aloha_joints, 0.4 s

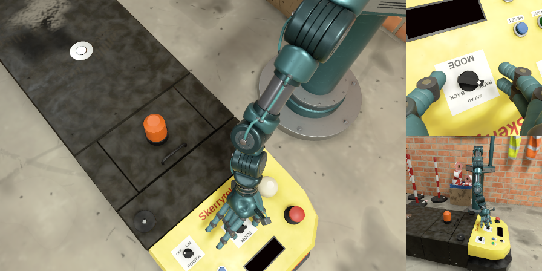R joints -55 104 45 -21 3 31, 345 686 347, -6 56 -83, 87 44 23, 62, tips 0 -44 145, 35 103 129, 12 36 147, -12 36 147, -35 100 132. Camera 482 829 1350, 0 -40 -92, -100 -6 3
[-0.968, 1.822, 0.785, -0.375, 0.055, 0.548, 0.49, 0.000, -0.044, 0.145, 0.035, 0.103, 0.129, 0.012, 0.036, 0.147, -0.012, 0.036, 0.147, -0.035, 0.100, 0.132]

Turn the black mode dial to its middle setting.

[-0.963, 1.886, 0.688, -0.377, 0.087, 0.557, 0.40, 0.000, -0.036, 0.145, 0.035, 0.103, 0.129, 0.012, 0.031, 0.147, -0.012, 0.031, 0.147, -0.035, 0.103, 0.129]
